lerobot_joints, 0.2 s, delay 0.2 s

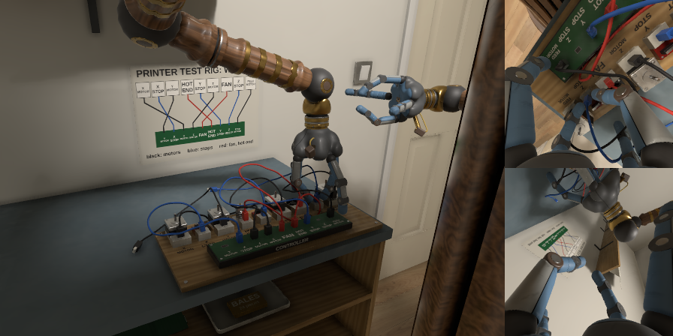R joints 97 48 -94 91 139 -75 -92, 582 -377 253, 33 94 0, 0 0 100, 24, tips 0 -22 179, 144 0 159, 0 22 179, -146 0 157. L joints 3 75 -110 92 79 -70 2, 496 -163 37, -10 0 -99, 0 100 0, 25, tips 0 21 178, 102 0 179, 1 -24 180, -95 0 180. Torso joints 483. Base. Camera -176 386 451, 82 -44 -37, -47 -88 1
{"right_j1.pos": 97.5, "right_j2.pos": 48.5, "right_j3.pos": -93.5, "right_j4.pos": 90.7, "right_j5.pos": 138.7, "right_j6.pos": -75.3, "right_j7.pos": -92.2, "right_grip.pos": 12, "right_thumb_x.pos": 0.0, "right_thumb_y.pos": -22.1, "right_thumb_z.pos": 178.6, "right_index_x.pos": 144.1, "right_index_y.pos": 0.0, "right_index_z.pos": 159.3, "right_middle_x.pos": -0.1, "right_middle_y.pos": 21.6, "right_middle_z.pos": 178.7, "right_ring_x.pos": -145.7, "right_ring_y.pos": 0.0, "right_ring_z.pos": 157.3, "left_j1.pos": 3.4, "left_j2.pos": 74.7, "left_j3.pos": -110.4, "left_j4.pos": 91.9, "left_j5.pos": 79.2, "left_j6.pos": -70.3, "left_j7.pos": 2.0, "left_grip.pos": 13, "left_thumb_x.pos": 0.0, "left_thumb_y.pos": 20.5, "left_thumb_z.pos": 178.3, "left_index_x.pos": 101.9, "left_index_y.pos": 0.0, "left_index_z.pos": 178.8, "left_middle_x.pos": 0.6, "left_middle_y.pos": -23.8, "left_middle_z.pos": 180.2, "left_ring_x.pos": -94.9, "left_ring_y.pos": -0.2, "left_ring_z.pos": 179.8, "t1.pos": 483.3, "forward.pos": 0.0, "left.pos": 0.0, "turn_left.pos": 0.0}

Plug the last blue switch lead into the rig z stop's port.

{"right_j1.pos": 97.5, "right_j2.pos": 48.5, "right_j3.pos": -93.5, "right_j4.pos": 90.8, "right_j5.pos": 138.7, "right_j6.pos": -75.3, "right_j7.pos": -92.2, "right_grip.pos": 12, "right_thumb_x.pos": 0.0, "right_thumb_y.pos": -22.5, "right_thumb_z.pos": 178.9, "right_index_x.pos": 146.2, "right_index_y.pos": 0.0, "right_index_z.pos": 157.3, "right_middle_x.pos": -0.2, "right_middle_y.pos": 22.4, "right_middle_z.pos": 178.5, "right_ring_x.pos": -145.5, "right_ring_y.pos": 0.0, "right_ring_z.pos": 157.7, "left_j1.pos": 3.2, "left_j2.pos": 74.7, "left_j3.pos": -110.5, "left_j4.pos": 91.7, "left_j5.pos": 79.3, "left_j6.pos": -70.4, "left_j7.pos": 2.0, "left_grip.pos": 7, "left_thumb_x.pos": 0.0, "left_thumb_y.pos": 20.2, "left_thumb_z.pos": 178.4, "left_index_x.pos": 102.5, "left_index_y.pos": 0.0, "left_index_z.pos": 179.3, "left_middle_x.pos": -1.0, "left_middle_y.pos": -13.3, "left_middle_z.pos": 178.3, "left_ring_x.pos": -84.6, "left_ring_y.pos": -0.2, "left_ring_z.pos": 178.7, "t1.pos": 483.1, "forward.pos": 0.1, "left.pos": -0.1, "turn_left.pos": 0.0}
